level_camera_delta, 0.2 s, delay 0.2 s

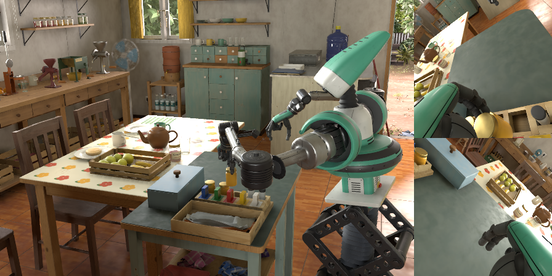R 326 599 1944, 0 100 1, -98 -1 18, 62, tips 15 9 124, 24 85 126, 6 85 126, -10 40 66, -21 39 60. L 84 622 1612, 0 100 -1, -1 -1 -100, 34, tips 16 -22 124, 24 -70 125, 6 -71 125, -10 -43 56, -22 -42 51. Base. Camera 1594, -1 29 96, 100 2 0

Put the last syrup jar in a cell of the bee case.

R500500500500500500501t500500500i500500500m500500500r500500500l500500500 L526512519500510499485t501483496i499508498m500509497r500500500l500500500 B500500500
